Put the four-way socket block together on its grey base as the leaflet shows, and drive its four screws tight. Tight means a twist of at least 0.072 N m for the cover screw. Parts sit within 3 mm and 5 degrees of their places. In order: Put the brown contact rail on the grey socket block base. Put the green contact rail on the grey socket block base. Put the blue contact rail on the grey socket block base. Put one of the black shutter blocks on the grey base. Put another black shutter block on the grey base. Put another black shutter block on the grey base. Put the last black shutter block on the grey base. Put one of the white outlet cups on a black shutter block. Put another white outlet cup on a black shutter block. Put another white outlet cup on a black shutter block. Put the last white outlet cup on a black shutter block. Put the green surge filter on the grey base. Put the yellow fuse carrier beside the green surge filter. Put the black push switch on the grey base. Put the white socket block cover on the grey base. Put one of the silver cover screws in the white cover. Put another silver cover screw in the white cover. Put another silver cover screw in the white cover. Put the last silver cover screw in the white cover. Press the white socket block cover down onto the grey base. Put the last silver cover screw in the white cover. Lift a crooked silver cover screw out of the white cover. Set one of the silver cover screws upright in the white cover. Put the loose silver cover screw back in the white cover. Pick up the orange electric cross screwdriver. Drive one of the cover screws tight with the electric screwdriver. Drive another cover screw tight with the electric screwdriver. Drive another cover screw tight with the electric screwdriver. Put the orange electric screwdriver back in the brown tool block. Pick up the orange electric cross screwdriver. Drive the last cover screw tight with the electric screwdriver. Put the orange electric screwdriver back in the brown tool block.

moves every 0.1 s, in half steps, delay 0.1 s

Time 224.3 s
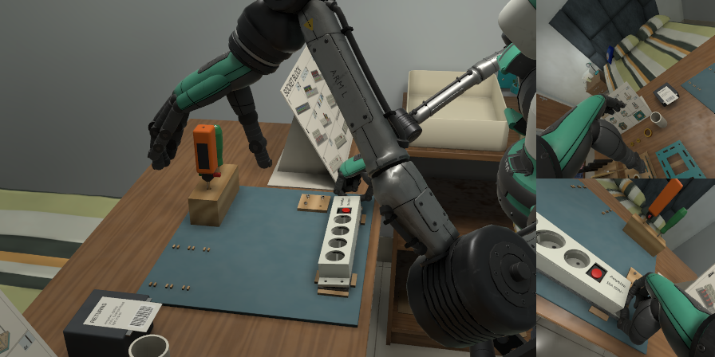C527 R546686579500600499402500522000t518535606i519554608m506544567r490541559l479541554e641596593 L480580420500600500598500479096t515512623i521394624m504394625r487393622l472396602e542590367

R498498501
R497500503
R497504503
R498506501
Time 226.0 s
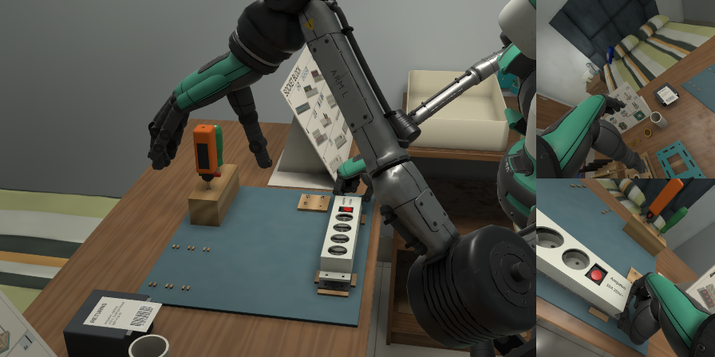C527 R545687579500600499402500522000t517535606i519554608m506544567r490541559l479541554e640596593 L480580420500600500598500479096t515512623i521394624m504394625r487393622l472396602e542590367

hold
hold
R501496502
R501490502
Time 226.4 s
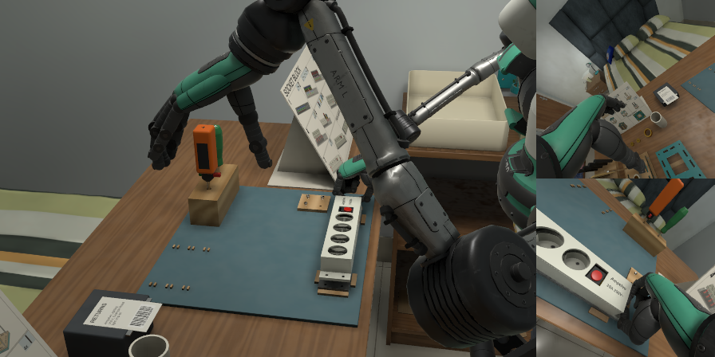C527 R545687579500600499402500522000t517535606i519554608m506544567r490541559l479541554e640597593 L480580420500600500598500479096t515512623i521394624m504394625r487393622l472396602e542590367

Rt501503499i500497498
hold
R504498499r500500501
R507500499m500500501
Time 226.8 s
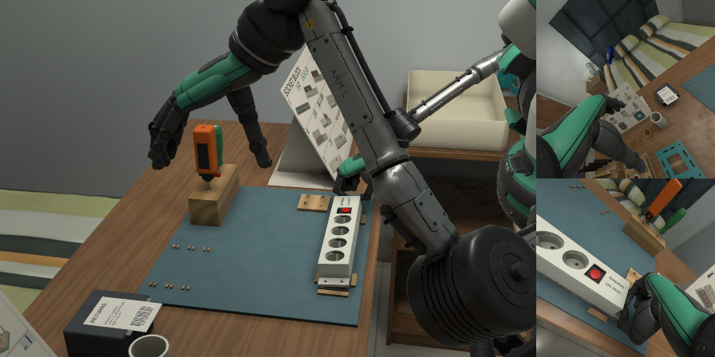C527 R545686579500600500402500522000t518535607i519554608m506544567r490541559l479541554e641596593 L480580420500600500598500479096t515512623i521394624m504394625r487393622l472396602e542590367

R506504498
R503508500
hold
R500502500
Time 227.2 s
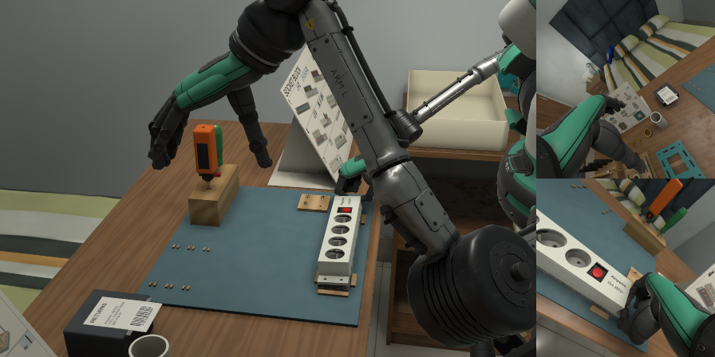C527 R546686579500600499402500522000t518535607i519554608m506544568r490541560l479541554e641596593 L480579420500600500598500479096t515512623i521394624m504394625r487393622l472396602e542590367

hold
hold
hold
R500504500
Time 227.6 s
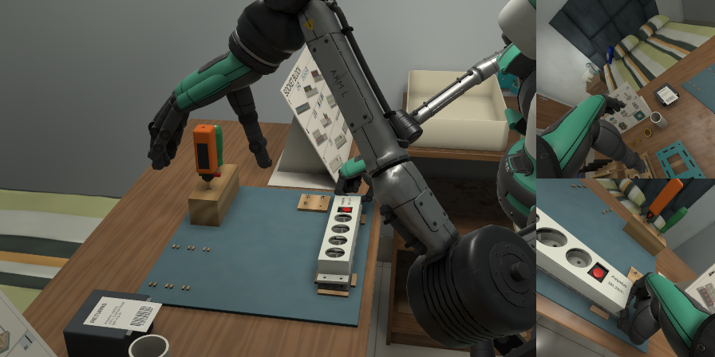C527 R546686579500600499402500522000t518535607i519554608m506544568r490541560l479541554e641596593 L480580420500600500598500478096t515512623i521394624m504394625r487393622l472396602e541590367

R500506500
R498508501
R497506503
R498504504i500498500l500499501
